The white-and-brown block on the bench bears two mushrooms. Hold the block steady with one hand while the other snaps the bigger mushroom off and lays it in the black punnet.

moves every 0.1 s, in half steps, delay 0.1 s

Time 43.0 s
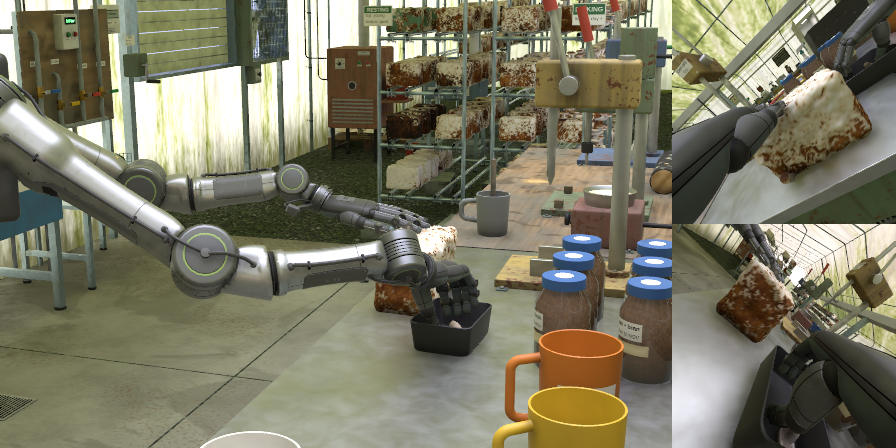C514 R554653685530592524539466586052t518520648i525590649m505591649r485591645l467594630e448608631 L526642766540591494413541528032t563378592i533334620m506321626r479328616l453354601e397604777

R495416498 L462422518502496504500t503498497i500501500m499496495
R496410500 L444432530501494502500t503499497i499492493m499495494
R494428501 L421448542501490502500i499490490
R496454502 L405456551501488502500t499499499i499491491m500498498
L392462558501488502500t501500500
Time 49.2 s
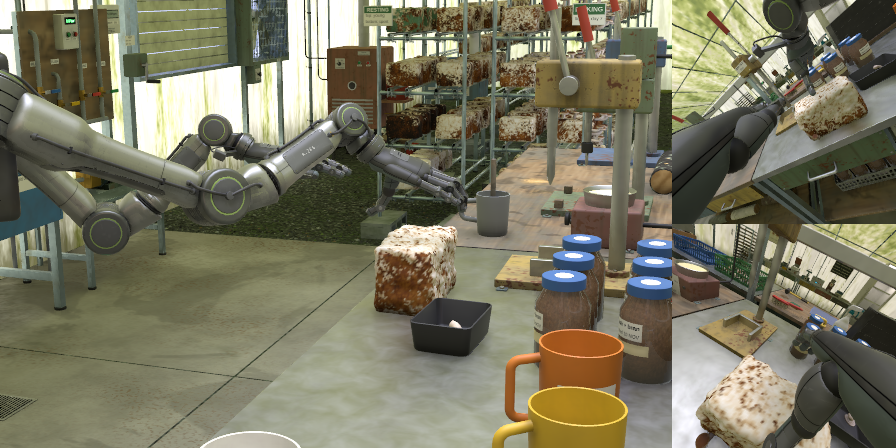C514 R546617749517597517596487476114t518460628i525651628m505652629r485652624l464648600e447594694 L483618790538593502408537513035t566376589i532330616m505318621r479328616l453354601e374629784

R497572499t500511508i500489509m500489509r500489509l502492509
R497566499t500510506i500489508m500489508r500489508l502491509
R495560498i500489507m500489507r500489508l501491508
R496540500t500504502i500489507m500489507r500490507l500491507
R496522497500500500500t500494497i500490506m500489506r500489506l500490507
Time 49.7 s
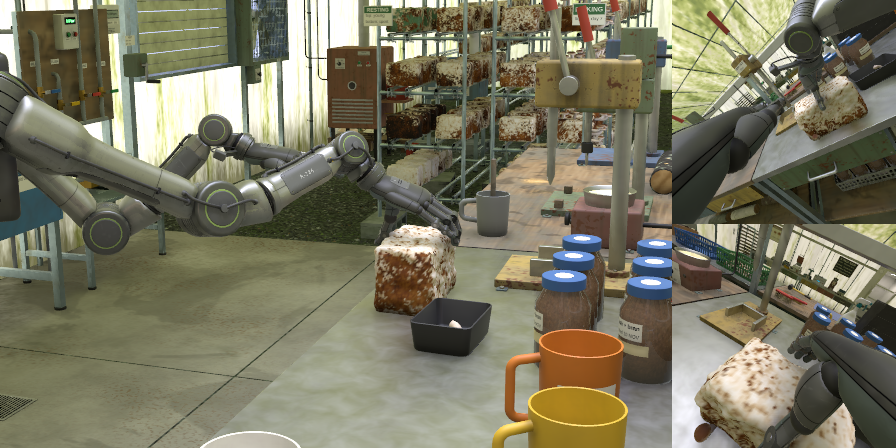C514 R546632749517597518597488477114t519473639i525635642m505635643r485636639l466635613e444600693 L483618790538593502408537513035t566376589i532330616m505318621r479328616l453354601e374629784

R499508498t499489493i500494504m500489504r500489504l500491506
Ri500500499m500490501r500489502l500491506
Rm500495500r500494500l500492505
R491504500t499500500i500498500m500501500l500495503
R483502493t500509505i500491504m500499500l500501500
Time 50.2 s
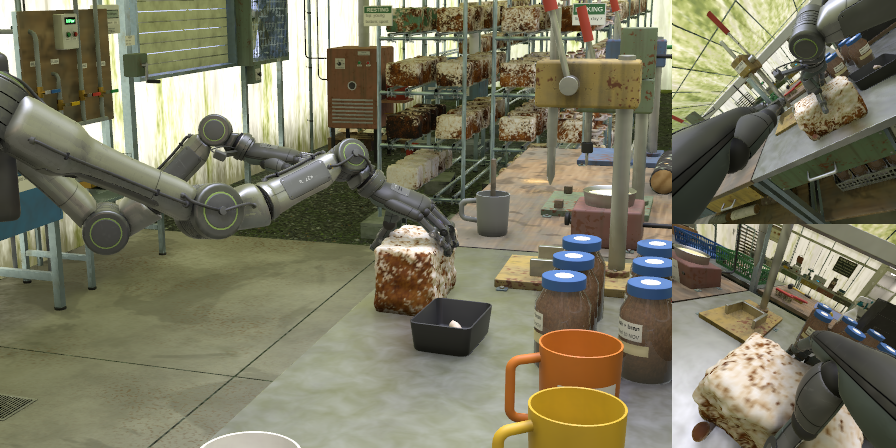C514 R547634749517597518596487477114t518463633i525631644m505621649r485619645l466623622e443600693 L483618790538593502408537513035t566376589i532330616m505318621r479328616l453354601e374629784

R469500485t500508505l501500500
R448500471501498502500t500505502m500497500r500499500
R431498455t500501501l499499501
R417500438t500501501i498490504m500496501r500498501
R410504421t500502501i498489504r500497501
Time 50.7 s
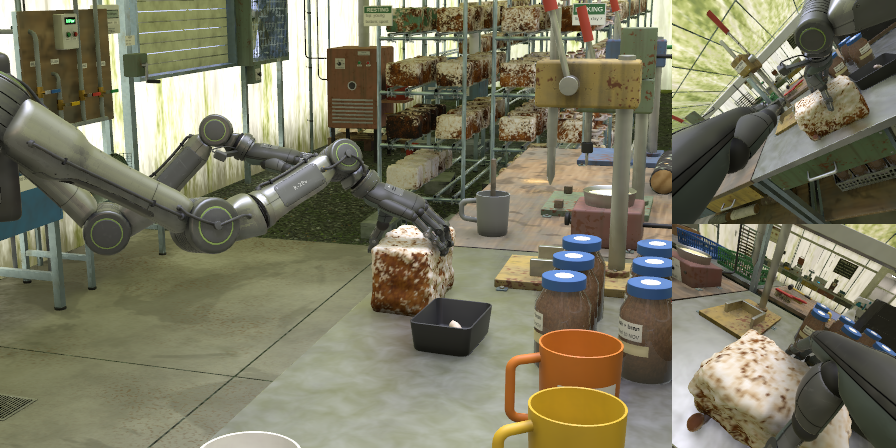C514 R541633744517597518597486479114t518471637i527633645m505624648r485620644l467623622e438612687 L484618790538593502408537513035t566376589i532330616m505318621r479328616l453354601e374629784

R425504422t500503501i498487505l500501500
R449506448t500503501m500494501
Rt500503501i499486505r500498500
R485506497i499485505l500499501
Rt498502501m500495500l500499501
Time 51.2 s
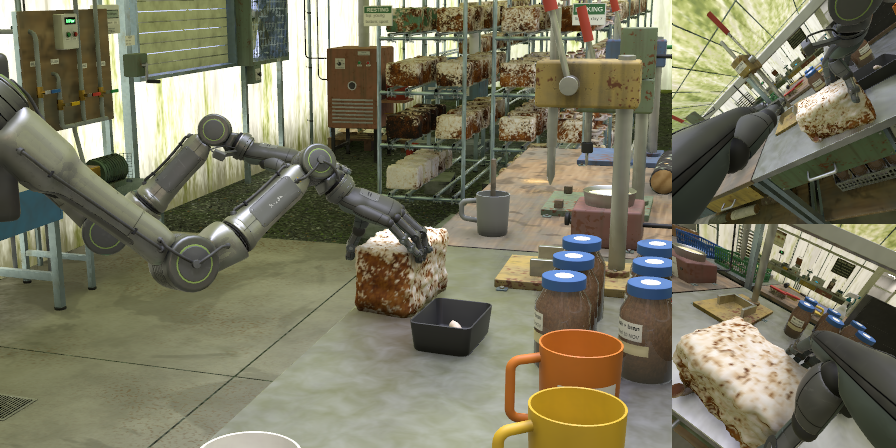C514 R530633732518597518597486478114t520474639i526633645m505622649r485617645l467622623e433621680 L483618790538593502408537513035t566376589i532330616m505318621r479328616l453354601e374629785

R491506500499498503500t497500500i499488504m500496500r500501500
Ri499489504
Rt496501501l499499501
hold
R497498499500500500500t496501501i499490504m500497501
Rt496500499i499491503m500498500l500501499
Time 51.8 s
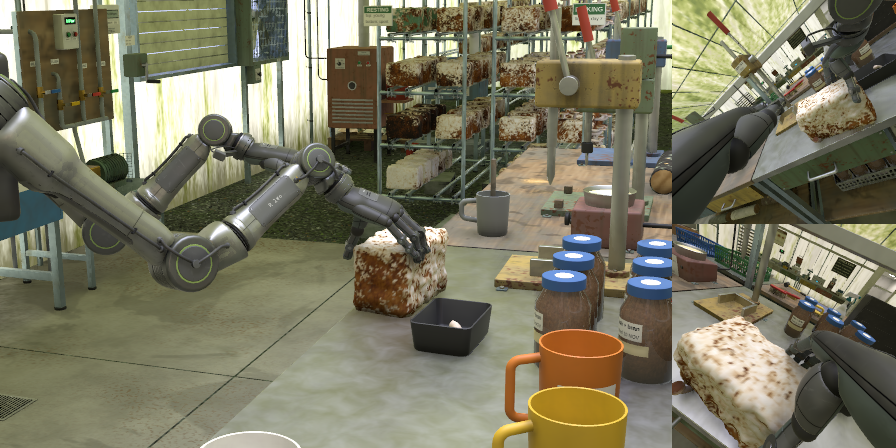C514 R530633733517597518597487478114t520471638i526633645m505622649r485618645l467619625e432621680 L483618790538593502408537513035t566376589i532330616m505318621r479328616l453354601e374629784

hold
Rt497501500l500505497
Ri500494502l500506497
Rt498501501i500497501l500503498
R497496499t500501500i500499500m500499500l500497502
